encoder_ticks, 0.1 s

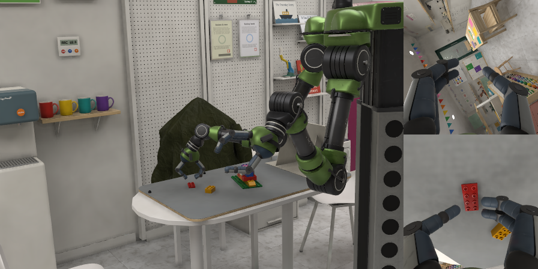R joints 18 21 77 19 -62 150, 640 -365 778, 0 0 -100, -99 -15 0, 34, tips 0 -26 130, 12 25 130, -12 25 130. L joints 46 12 135 0 -107 -45, 491 550 1113, 91 28 -29, -39 38 -84, 43, tips 0 30 145, 12 -29 146, -12 -29 146. Torso joints 589. Base. Camera 512 1730 1422, 3 -98 -20, -100 -2 -4
2249,2283,2926,2265,1341,3754,34,0,-26,130,12,25,130,-12,25,130,2571,2183,3585,2052,834,1532,43,0,30,145,12,-29,146,-12,-29,146,589,0,0,2048

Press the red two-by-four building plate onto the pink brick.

2250,2284,2884,2270,1377,3743,34,0,-26,130,12,25,130,-12,25,130,2571,2183,3585,2052,834,1532,43,0,30,146,12,-30,146,-12,-30,146,589,0,0,2048
